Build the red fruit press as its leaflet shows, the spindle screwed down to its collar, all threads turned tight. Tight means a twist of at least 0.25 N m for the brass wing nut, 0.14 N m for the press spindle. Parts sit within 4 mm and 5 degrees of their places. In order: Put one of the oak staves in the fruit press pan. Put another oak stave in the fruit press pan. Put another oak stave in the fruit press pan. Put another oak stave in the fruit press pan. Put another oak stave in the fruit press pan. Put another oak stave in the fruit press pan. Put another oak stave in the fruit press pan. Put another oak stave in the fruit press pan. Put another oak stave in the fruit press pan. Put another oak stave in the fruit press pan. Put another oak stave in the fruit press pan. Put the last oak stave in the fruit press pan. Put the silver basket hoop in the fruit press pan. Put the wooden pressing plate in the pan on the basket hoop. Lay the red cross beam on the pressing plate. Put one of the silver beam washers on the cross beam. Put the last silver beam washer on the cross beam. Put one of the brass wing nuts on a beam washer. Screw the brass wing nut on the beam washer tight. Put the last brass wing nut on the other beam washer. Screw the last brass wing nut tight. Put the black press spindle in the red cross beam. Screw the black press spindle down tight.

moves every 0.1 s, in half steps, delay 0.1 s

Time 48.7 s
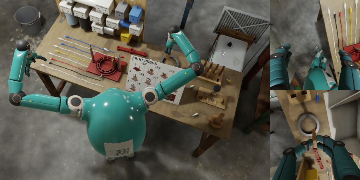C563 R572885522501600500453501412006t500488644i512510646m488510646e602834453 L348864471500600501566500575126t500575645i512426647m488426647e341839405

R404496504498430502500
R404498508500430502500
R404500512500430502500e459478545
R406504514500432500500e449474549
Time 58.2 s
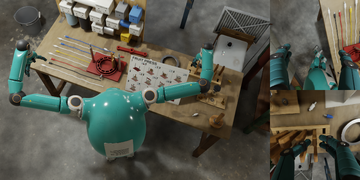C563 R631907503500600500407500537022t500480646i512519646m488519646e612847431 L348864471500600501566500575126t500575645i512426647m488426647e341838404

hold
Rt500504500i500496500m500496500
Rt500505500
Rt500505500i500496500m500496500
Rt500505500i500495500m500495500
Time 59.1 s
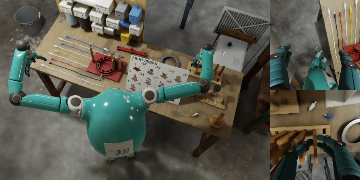C563 R631907503500600500407500537009t500487646i512513647m488513647e613847431 L348864471500600501566499575126t500575645i512426647m488426647e341838404

Rt500521488i500484492m500484492
Rt500529483i500478489m500478489
Rt500527484
Ri500478489
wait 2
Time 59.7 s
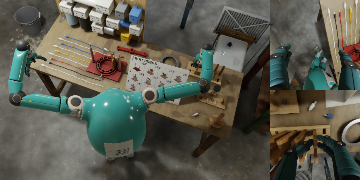C563 R631908503500600500407500537006t500489645i512512646m488512646e613847431 L348864471500600501566499575126t500575645i512426647m488426647e341838404

R500478500
R498456502
R486446504
R470448509
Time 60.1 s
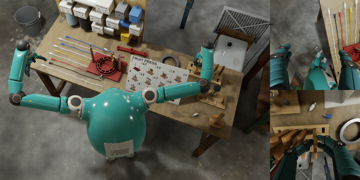C563 R631901503500600500407500537006t500489645i512512646m488512646e612846431 L348864471500600501566499575126t500575645i512426647m488426647e341838404

R440462517
R410478526
R396488526
R396490524500498500500
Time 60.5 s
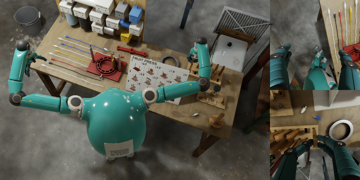C563 R616894507500600500407500537006t500489645i512512646m488512646e612845433 L348864471500600501566500575126t500575645i512426647m488426647e341838404

R398488520500486500500
R402488518498476500500
R406486514498468502500
R414484512500464502500
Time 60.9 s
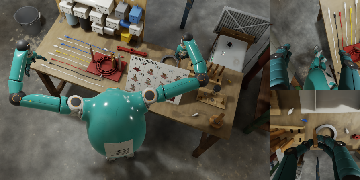C563 R591891512501600500402501522006t500489645i512512646m488512646e609841441 L348864471500600501566500575126t500575645i512426647m488426647e341838404

R416482510500464502500
R416484510500464500500e479476536
R416486514500462500500
R416484516500462502500
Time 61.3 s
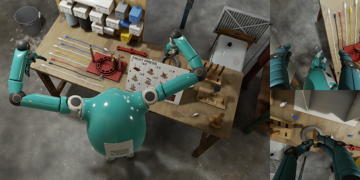C563 R575888514501600500400501497006t500489645i512512646m488512646e606838446 L348863471500600501566500575126t500575645i512426647m488426647e341838404

R416492518498464502500
R416494522500464500500
R416496526500464502500
R419496528500464502500e455472551
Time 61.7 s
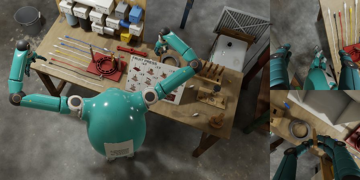C563 R554886520500600500406500466006t500489645i512512646m488512646e597831460 L348864471500600501566500575126t500575645i512426647m488426647e341838404

R419500532500464502500e447470553
R421502534500464500500e447480553
R421506534500462500500e445492557
R419504536500462502500e441490553
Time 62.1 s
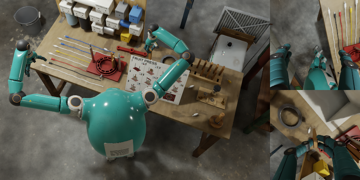C563 R536886527501600499419500441006t500489645i512512646m488512646e585826472 L348864471500600500566500575126t500575645i512426647m488426647e341839405

R419504536500464502500
R419508534502464500500
R419508534502464500500
R419508536500464502500
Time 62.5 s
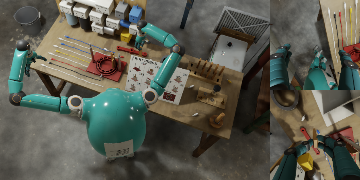C563 R520887533500600500436500423006t500489645i512512646m488512646e574825480 L348864471500600501566500575126t500575645i512426647m488426647e341839404

R417508536500464502500
R411508536502466500500t500526485m500478489
R403510536502474500500
R401510534500484502500
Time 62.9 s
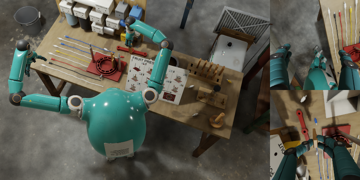C563 R500889541500600500458500409006t500489645i512512646m488512646e557828490 L348863471500600501566500575126t500575645i512426647m488426647e341839404

R399510528500492502500
R396508520
R394504504502500500500
R398500484e410502498
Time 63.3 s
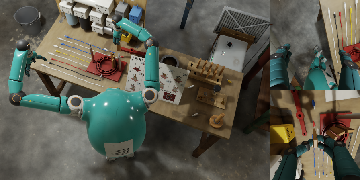C563 R478891547500600499463499407006t500489645i512512646m488512646e535832496 L348864471500600501566500575126t500575645i512426647m488426647e341839405

R413500458
R435502441
R463514449
R483522468
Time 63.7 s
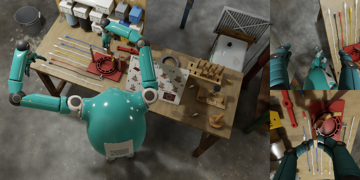C563 R460892536500600500463500407006t500489645i512512646m488512646e522831495 L348863471500600501566499575126t500575645i512426647m488426647e341839404

R496518486
hold
hold
hold
R508504504496500500500
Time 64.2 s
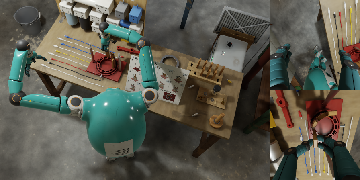C563 R459894534500600500463500407006t500489645i512512646m488512646e522831495 L348864471500600501566499575126t500575645i512426647m488426647e341839404

R514510508494500502500
R514514508494500502500
R510512506496500500500
R504512502498500500500
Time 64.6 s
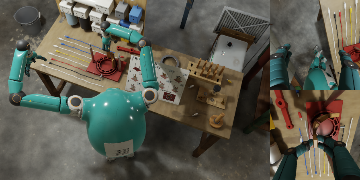C563 R462897535499600496463496407006t500489645i512512646m488512646e524834496 L348864471500600501566500575126t500575645i512426647m488426647e341839404

R500512500
R500514500
R500514500
R500518500
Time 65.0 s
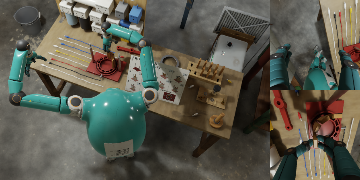C563 R462900535499600496463495407006t500489645i512512646m488512646e524835497 L348864471500600501566499575126t500575645i512426647m488426647e341839404

R500524500
R500526500
R500522500
R500512498
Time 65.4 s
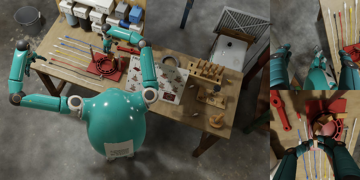C563 R462904536499600496463496407006t500489645i512512646m488512646e524837497 L348864471500600501566499575126t500575645i512426647m488426647e341839404

R500506498
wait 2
Rt500513494i500488495m500488495
Rt500499500i500499500m500499500
Rt500498500i500501500m500501500
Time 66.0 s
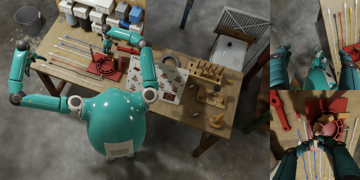C563 R462905535499600496463496407006t500489645i512512646m488512646e524837497 L348864471500600501566500575126t500575645i512426647m488426647e341839404

Rt500498500i500503500m500503500
Rt500498500i500504500m500504500
Rt500495500i500506500m500506500
Rt500494500
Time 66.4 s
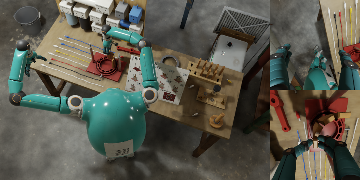C563 R462906535499600496463496407012t500486645i512515646m488515646e524838498 L348864471500600501566500575126t500575645i512426647m488426647e341839405

Ri500503500m500503500
hold
hold
R500488500
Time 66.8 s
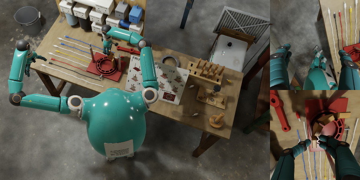C563 R462906535499600496463496407022t500480645i512519646m488519646e524838497 L348864471500600501566499575126t500575645i512426647m488426647e341839404

R500466500
R516454500500506500500
R546456499500514500500
R576468499500520500500
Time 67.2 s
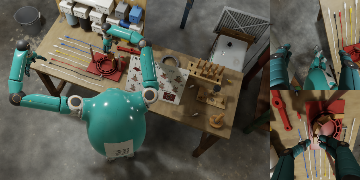C563 R463900535499600496461496408022t500480645i512519646m488519646e526835497 L348864471500600501566499575126t500575645i512426647m488426647e341839404

R596480496500526500500
R604490494500528498500
R608496494500528498500
R606498494500530498500e589480468
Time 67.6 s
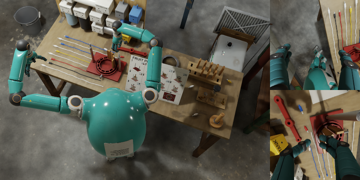C563 R483895535498600497445496417022t500480645i512519646m488519646e544829494 L348864471500600501566499575126t500575645i512426647m488426647e341839404

R606498492500530500500e583484466
R606494492500528500500
R608496492500528498500
R606496490500530498500
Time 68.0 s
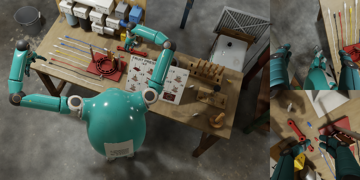C563 R506894533497600498428497431022t500480645i512519646m488519646e564826487 L348864471500600501566499575126t500575645i512426647m488426647e341838404

R606494490500530498500
R606494490500528498500
R606494490500528498500
R606496490500528498500
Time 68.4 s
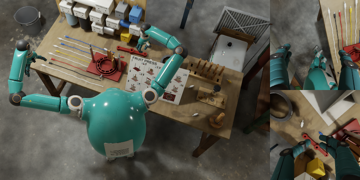C563 R530893531498600499414497449022t500480645i512519646m488519646e581827477 L348864471500600501566499575126t500575645i512426647m488426647e341839404

R606498490500528498500
R606502492500530498500e545512453
R606504492500530500500e543514451
R604504490500528500500e539516453
